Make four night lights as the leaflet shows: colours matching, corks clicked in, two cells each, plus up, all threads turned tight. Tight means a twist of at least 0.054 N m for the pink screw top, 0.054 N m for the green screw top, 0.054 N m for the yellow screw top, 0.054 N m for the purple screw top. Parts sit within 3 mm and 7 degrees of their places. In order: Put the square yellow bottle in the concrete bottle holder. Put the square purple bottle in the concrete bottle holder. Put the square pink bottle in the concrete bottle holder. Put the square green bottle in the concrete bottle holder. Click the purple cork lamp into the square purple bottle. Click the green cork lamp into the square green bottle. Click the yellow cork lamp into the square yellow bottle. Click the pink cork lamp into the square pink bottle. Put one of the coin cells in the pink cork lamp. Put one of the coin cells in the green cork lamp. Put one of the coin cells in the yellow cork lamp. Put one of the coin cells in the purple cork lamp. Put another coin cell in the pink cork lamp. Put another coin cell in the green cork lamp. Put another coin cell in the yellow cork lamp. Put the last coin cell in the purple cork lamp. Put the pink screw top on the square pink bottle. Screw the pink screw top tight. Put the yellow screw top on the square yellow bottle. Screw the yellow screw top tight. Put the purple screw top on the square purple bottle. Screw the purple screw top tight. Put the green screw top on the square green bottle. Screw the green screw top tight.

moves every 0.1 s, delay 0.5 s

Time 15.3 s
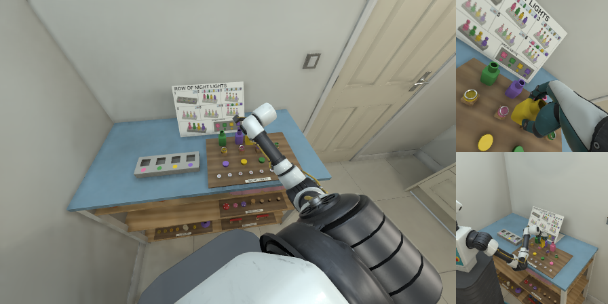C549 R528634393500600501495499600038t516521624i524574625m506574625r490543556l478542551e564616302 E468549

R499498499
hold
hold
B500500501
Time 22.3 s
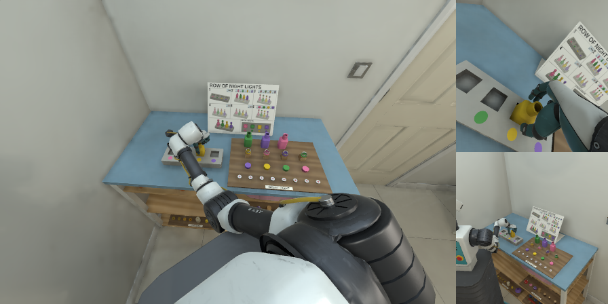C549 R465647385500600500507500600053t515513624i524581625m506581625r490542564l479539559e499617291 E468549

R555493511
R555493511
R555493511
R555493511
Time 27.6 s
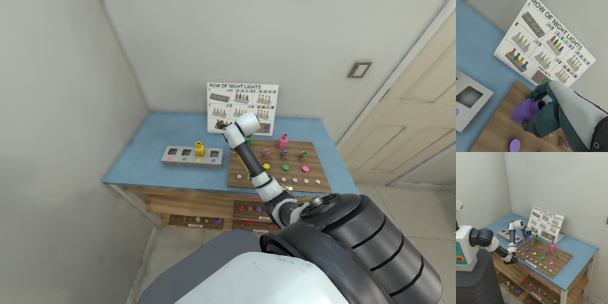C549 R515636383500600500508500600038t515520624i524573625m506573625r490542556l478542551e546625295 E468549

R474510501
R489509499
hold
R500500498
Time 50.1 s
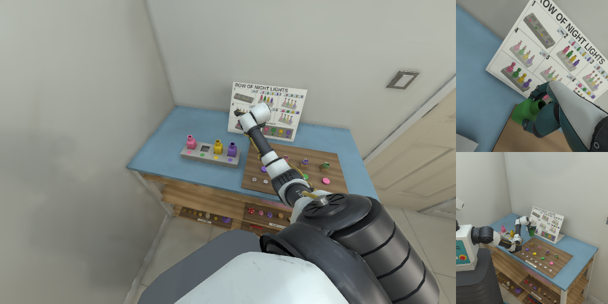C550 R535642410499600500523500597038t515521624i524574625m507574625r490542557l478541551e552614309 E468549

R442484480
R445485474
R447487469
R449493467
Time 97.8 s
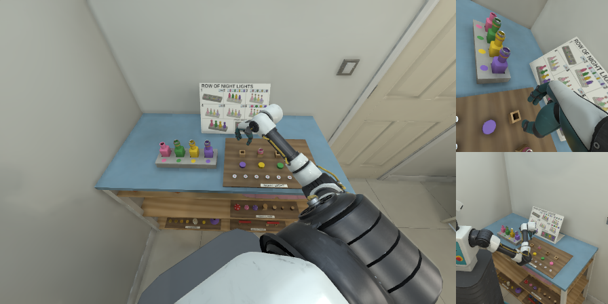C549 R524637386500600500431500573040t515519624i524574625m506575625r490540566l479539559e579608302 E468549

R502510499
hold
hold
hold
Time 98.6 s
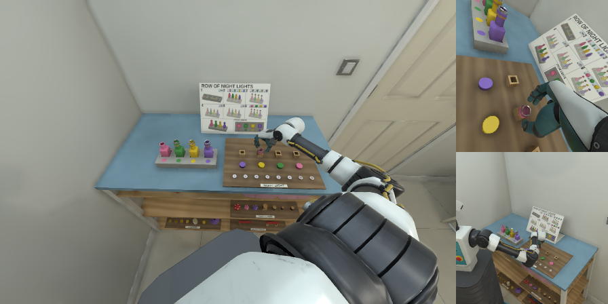C549 R548651387500600500431500573040t515519624i524574625m506575625r490540566l479539559e597594297 E468549

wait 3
R499504500
R499510500
R499513500
R499512500500499500500t500506500i500494500m500494500
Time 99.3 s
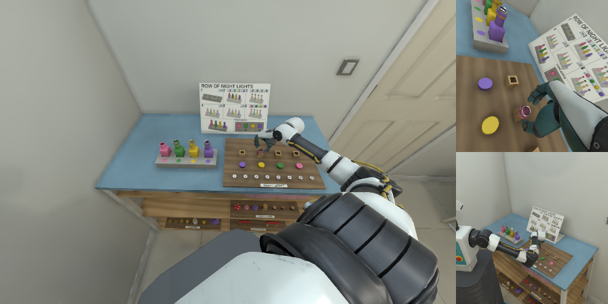C549 R547651388500600500431500573040t515519624i524574625m506575625r490540566l479539559e596595297 E468549

R499509500t500512500i500488500m500488500
Rt500512500i500488500m500488500
R499500500t501505499i500497499m500498499
Rt502519494i498492497m499495497r500500498l500500498
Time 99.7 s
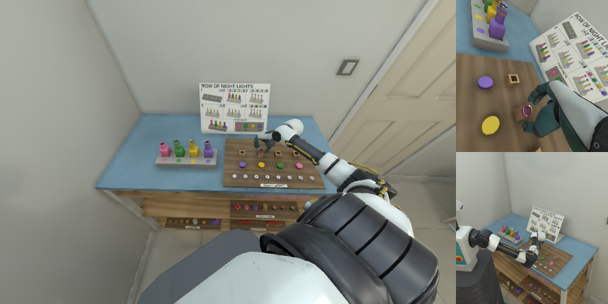C549 R547654388500600500431500573040t515519624i524574625m506575625r490540566l479539559e595597297 E468549

Rt504533486i497485494m499488494r500500497l501500497
Rt505537483i497480493m499484493
R499499499i498478492r500500497l501501497
Rt505536483i497476491m500482492r500500497
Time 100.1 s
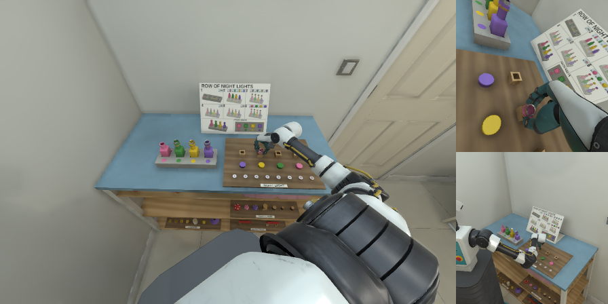C549 R547657388500600500431500572025t514526625i524566626m507565626r490540566l479539559e592600297 E468549

Rl500500498
R499495499r500500497l500500498
R499487499t505535484i497477492m499483493l500500498
R493476501
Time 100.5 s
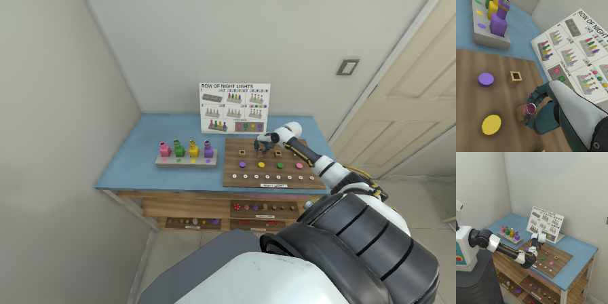C549 R547658388500600500431500572022t515530624i523568626m506566624r490540563l479539557e592600297 E468549

R483466504500499500500t505533485i497478492m499484493r499501498l500501498
R468464508500498500500
R454469512500497500500t504532487i498479493m500485494
R443478514500497500500t504531487i498479493r500501499l500501499
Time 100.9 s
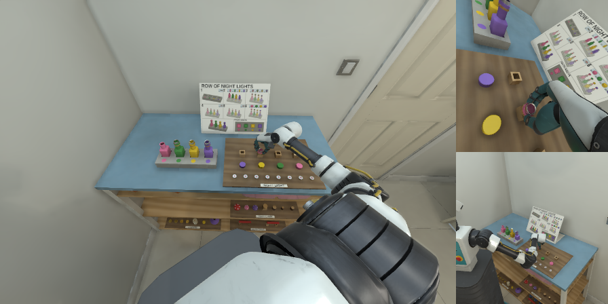C549 R547657388500600500431500572022t515530624i523568625m507566624r491540559l479540554e592600297 E468549

R439483515500497500500
R439486515r500501499
R440486515500497500500t504530488i497480494m499486494r500501499
R439486513500497500500r500502499
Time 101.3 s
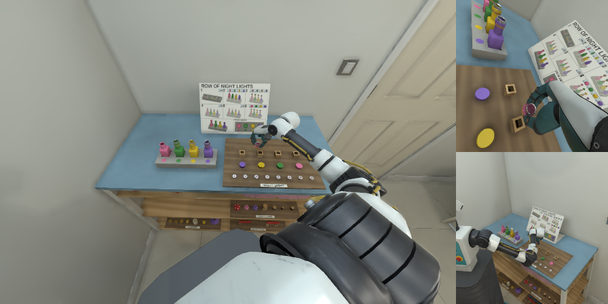C549 R539645390500600500430500571022t515530624i523568625m506565625r490541557l478541552e591598300 E468549

R438485512500497500500t504529488
R439485509501497499500
R440485507501497499500t504528490i496482494m499487495
R439485503501497500500t504527490
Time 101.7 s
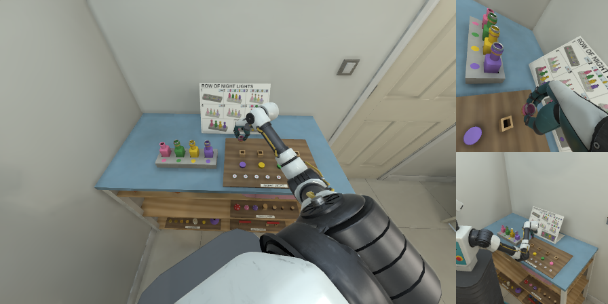C549 R517639396499600499427500569022t514530624i524567625m507566625r490542556l478541551e565612308 E468549

R439484500500497500500
R439484497501496500500i498482494m500488495
R440483493501496500500
R440484489501496500500t504529489i498481494
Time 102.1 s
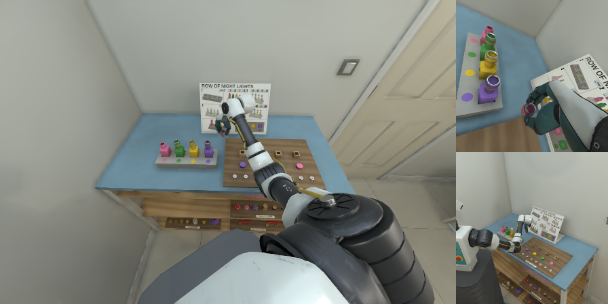C550 R493634401500600499424501565022t514529624i525567626m506566625r490543556l478541551e537612314 E468549

R441483485500496500500
R442484481500496500500
R442483478500496500500
R443485476501497500500
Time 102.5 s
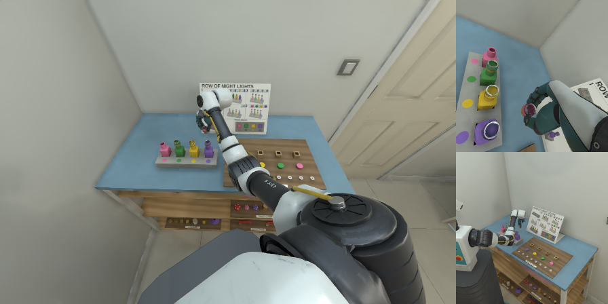C550 R470629401500600499421501561022t514529624i524567626m506565625r490543556l478541551e516605317 E468549

R443487476501497501500
R448496477500497501500
R454505480500497500500
R468515486500497500500
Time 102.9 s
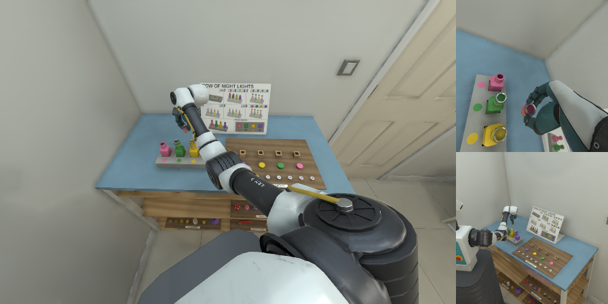C549 R447623395500600499418501557022t514529624i525567626m506565625r490543556l478541551e500597315 E468549

R483518492
R495514497
R500507498
hold
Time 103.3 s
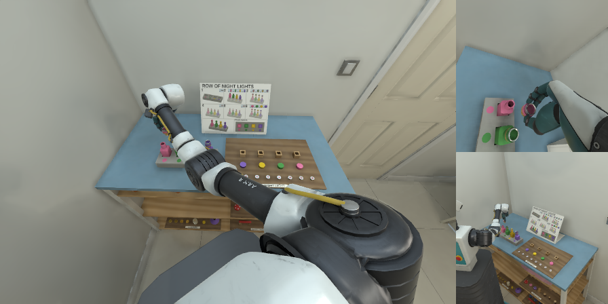C549 R426621387500600499415500553022t514529624i525567626m506565625r490543556l478541551e487590310 E468549

hold
hold
hold
hold
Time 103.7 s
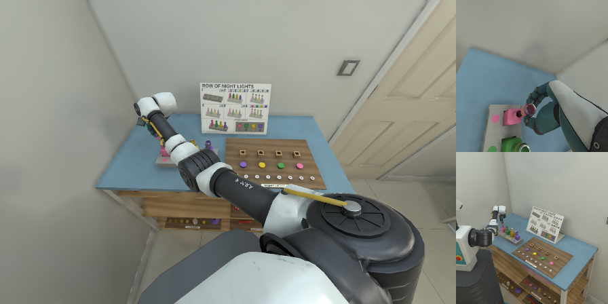C549 R419627384500600499414501552022t514529624i525567626m506565625r490543556l478541551e484588308 E468549

hold
R501498498
hold
hold
Rt505528489i496481493
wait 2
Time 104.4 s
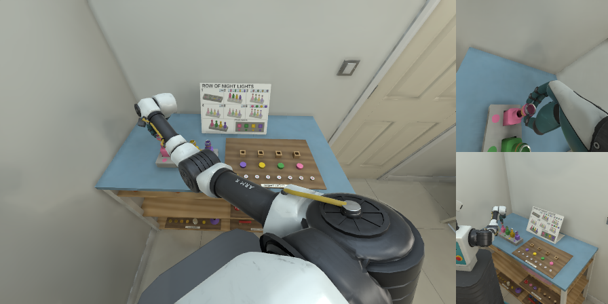C549 R419627384500600499414500552022t514529624i525567626m506565625r490543556l478541551e484588308 E468549

R499504498501500500500t505530488
R499511499
R499517498t504531487i498480493m500488495
R500518499
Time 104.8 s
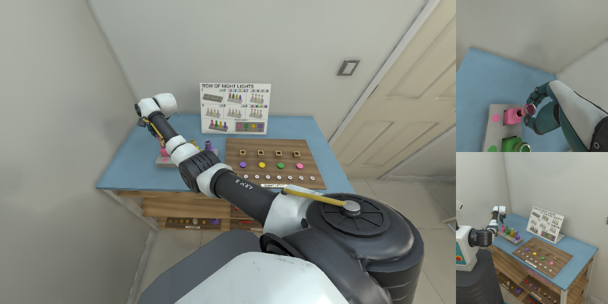C549 R420627384500600499414500552022t515529624i523567626m506565625r490543556l478541551e484588308 E468549

R500517498
R500516498
R500516498
R501516497t502531487
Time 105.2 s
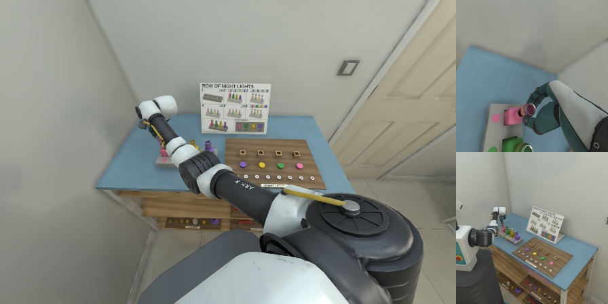C549 R419630384500600500414500552022t516529624i523567626m506565625r490543556l478541551e484589307 E468549

R501515497t503532487i498479493
Rt503533486
hold
hold
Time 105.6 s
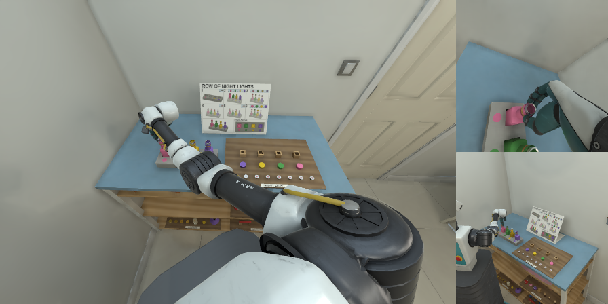C549 R419635385499600501414499552022t516529624i523567626m506564624r490543556l478541551e484589308 E468549

R501503497
R501499497
R500498498
Rt504532487
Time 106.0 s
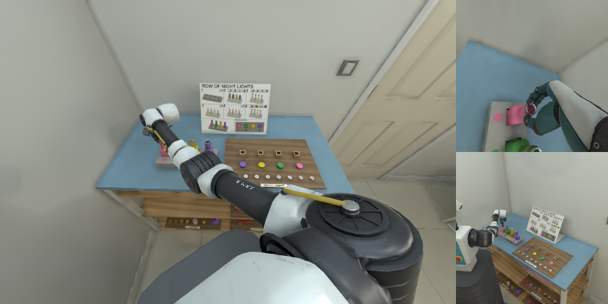C549 R419637385499600501414499552022t515529624i524566625m506565624r490543556l478541551e484589308 E468549

hold
R501499497
hold
Rt504531488i497480493
hold
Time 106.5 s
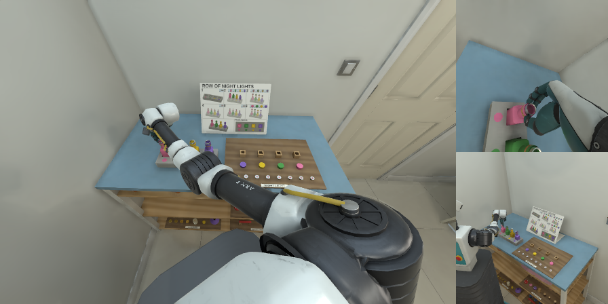C549 R419637385499600500414500552022t514529624i524567626m506565625r490543556l478541551e484590307 E468549

R500496498
R500492498
R500490499
R500491499
Rt505530488m499489496
hold
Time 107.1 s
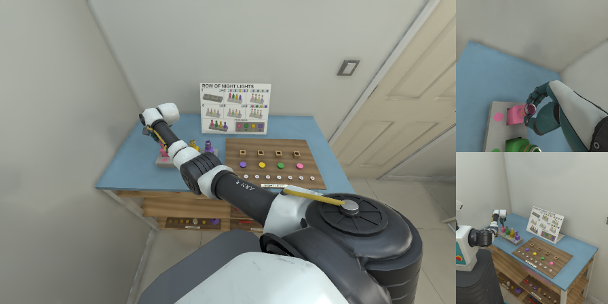C549 R419637384499600500414499552022t514529624i524566625m507565625r490543556l478541551e485590307 E468549

hold
hold
R500501498
R500504498t504523492i497485495m500492497
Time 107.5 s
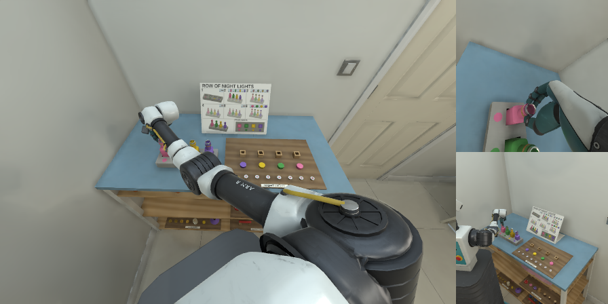C549 R419635384500600500414500552022t514528624i524566625m507565625r490543556l478541551e484590307 E468549

R500505498t501508498i499495499m500497499
R500503499t500499500i500501500m500501500
Rt500497500i501503500m500503500
Rt500496500i500505500m500505500
